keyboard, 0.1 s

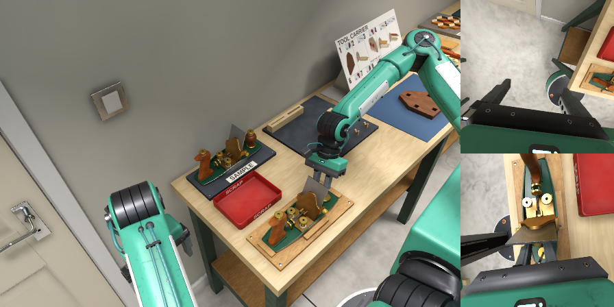R 203 809 664, -16 92 -35, -69 15 71, 23. L -189 634 337, 0 100 0, 72 0 70, 110. Base. Camera 894, -6 69 73, 100 9 0

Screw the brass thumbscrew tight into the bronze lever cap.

R> k5 q2 l4 x23
